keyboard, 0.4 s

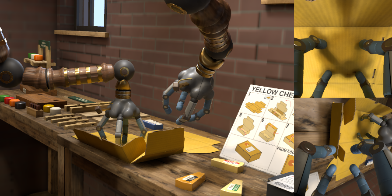R 123 270 1367, -33 83 45, 5 -46 89, 55, tips 0 -37 179, 38 0 179, 0 38 179, -38 0 179. L -80 433 1541, 0 100 0, -99 0 10, 99, tips 0 63 178, 63 0 178, 0 -56 178, -61 0 178. Base. Camera 452, 1 16 99, 100 -4 0

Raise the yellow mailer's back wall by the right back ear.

R> d16 f11 w51 k14 e5 l3 x8 thumb 0 3 1 index -4 0 1 middle 0 -3 1 ring 3 0 1 L> f3 z14 thumb 0 5 1 index 10 0 3 middle 0 -13 2 ring -11 1 3
